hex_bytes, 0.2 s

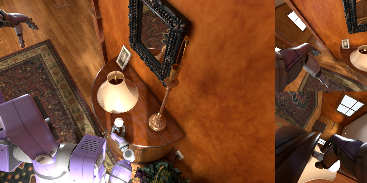R -89 1213 424, 15 19 97, -99 0 15, 27, tips 15 18 125, 15 76 125, 6 44 74, -10 40 66. L -475 611 638, 0 100 0, -20 0 -98, 96, tips 15 12 123, 21 -106 124, 4 -106 125, -13 -107 122. Camera 1246, 3 87 50, 100 -3 0

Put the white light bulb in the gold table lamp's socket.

800800800800800800E40800881801800790800800800800800800800800800800800800800000800800800800800800800800800800800800
